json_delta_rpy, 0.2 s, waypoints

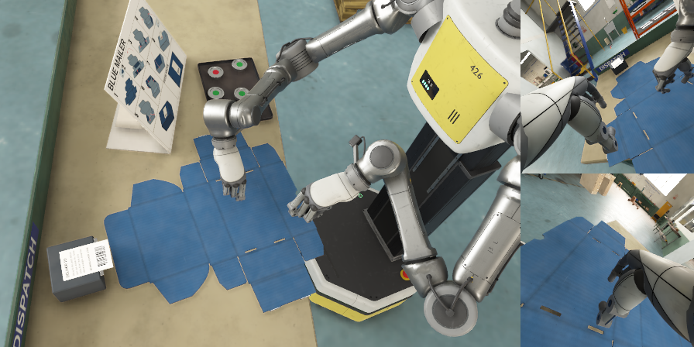R 597 -105 39, -1 0 -100, 7 100 0, 27, tips 14 19 124, 17 79 123, 7 47 80, -11 43 71. L 500 99 205, 17 1 -98, -98 0 -17, 27, tips 15 -21 122, 17 -80 123, 6 -47 80, -11 -43 71. Base. Camera 891 475 1141, -29 -46 -84, -92 38 11

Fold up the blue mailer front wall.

{"right": {"position": {"x": 0.2, "y": -0.7, "z": -21.9}, "rotation": {"roll": 0.0, "pitch": -0.3, "yaw": -0.1}, "grip": 0.25, "thumb": {"thumb_x": 0.0, "thumb_y": 2.0, "thumb_z": -1.0}, "index": {"index_x": 0.0, "index_y": -1.0, "index_z": 0.0}, "middle": {"middle_x": 0.0, "middle_y": 1.0, "middle_z": 0.5}, "ring": {"ring_x": 0.0, "ring_y": 1.0, "ring_z": 0.0}}, "left": {"position": {"x": -18.4, "y": -38.3, "z": -35.7}, "rotation": {"roll": -0.2, "pitch": -1.3, "yaw": 0.0}, "thumb": {"thumb_x": -0.2, "thumb_y": 0.4, "thumb_z": -0.2}, "index": {"index_x": -0.3, "index_y": -1.3, "index_z": -0.5}, "middle": {"middle_x": 1.0, "middle_y": 0.0, "middle_z": 0.2}, "ring": {"ring_x": 0.0, "ring_y": 0.0, "ring_z": 1.0}}, "base": {"forward": -0.1, "left": 0.1, "turn_left": 0.0}}
